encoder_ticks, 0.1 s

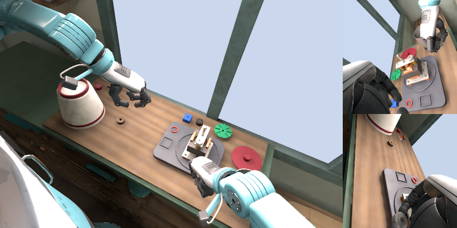R joints 105 64 -120 125 77 -31 1, 404 -184 99, 1 1 -100, 47 88 2, 9, tips 18 30 107, 18 63 108, 6 44 66. L joints 100 44 -84 131 71 -66 43, 405 64 235, 0 0 -100, -67 75 0, 4, tips 17 -33 106, 18 -61 108, 6 -43 74. Torso joints 296. Base. Camera 165 -236 657, 53 37 -76, 63 -78 7
3239,2778,679,3472,2926,1698,2063,9,18,30,107,18,63,108,6,44,66,3182,2543,1090,3534,2860,1295,2541,4,17,-33,106,18,-61,108,6,-43,74,296,0,0,2048

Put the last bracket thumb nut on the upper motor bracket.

3337,2782,708,3482,3073,1626,1995,0,17,34,104,19,56,105,6,44,64,3185,2544,1092,3534,2864,1293,2541,5,17,-33,106,18,-61,108,6,-43,74,294,0,0,2048
